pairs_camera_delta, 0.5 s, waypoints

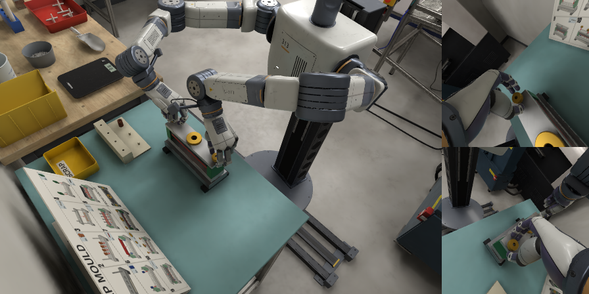R -155 -97 964, -5 61 79, 92 34 -20, 34, tips 15 22 125, 24 71 126, 7 71 125, -10 41 66, -22 39 59. L -13 30 876, -5 61 79, -51 -70 50, 33, tips 15 -23 124, 24 -70 125, 6 -71 126, -10 -40 66, -21 -39 60. Base. Camera 1709, 5 -61 -79

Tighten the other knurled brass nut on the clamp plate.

R: position x=+0 y=+0 z=+0 rotation rx=-0.1 ry=+0.5 rz=+0.7 grip=-13 thumb thumb_x=+0 thumb_y=+3 thumb_z=+0 index index_x=+0 index_y=-9 index_z=+0 middle middle_x=+0 middle_y=-10 middle_z=+0 ring ring_x=+0 ring_y=+0 ring_z=+0 little little_x=+0 little_y=+0 little_z=+0 | L: position x=+0 y=+0 z=+0 rotation rx=+0.0 ry=+0.5 rz=+0.6 grip=-11 thumb thumb_x=+0 thumb_y=-2 thumb_z=+0 index index_x=+0 index_y=+8 index_z=+1 middle middle_x=+0 middle_y=+11 middle_z=+0 ring ring_x=+0 ring_y=+0 ring_z=+0 little little_x=+0 little_y=+0 little_z=+0 | base forward=+0 left=+0 turn_left=+0.0
